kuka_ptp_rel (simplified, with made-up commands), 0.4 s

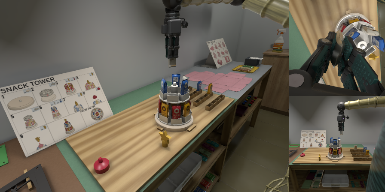R joints 131 49 57 102 -65 -85 25, 724 -286 1111, -1 0 -100, -34 94 0, 15. Torso joints 601. Base. Camera 734 480 1246, 16 -89 -42, -99 -15 -5

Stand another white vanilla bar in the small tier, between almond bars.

PTP_REL {A1 -4.85, A2 -4.95, A3 4.14, A4 -2.74, A5 -0.48, A6 0.93, A7 -24.80}
GRIP(8.3)
